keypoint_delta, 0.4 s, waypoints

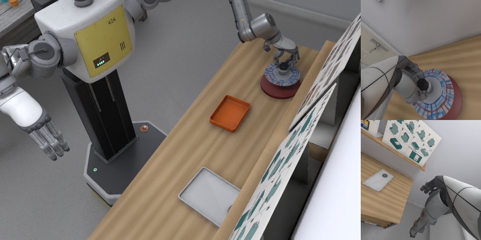R -380 690 512, 0 100 0, 73 0 -68, 104, tips 9 -10 133, 25 112 135, 7 113 135, -11 113 131. L 368 1063 1113, 0 100 1, -100 0 0, 34, tips 15 -26 134, 25 -76 135, 7 -75 136, -11 -70 131. Base. Camera 1187, -6 78 62, 100 7 0

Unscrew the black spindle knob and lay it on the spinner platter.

R500500499501501501501501501 L500500502510500539489500458t500503500i500498500m500497500r500491500 B500500500
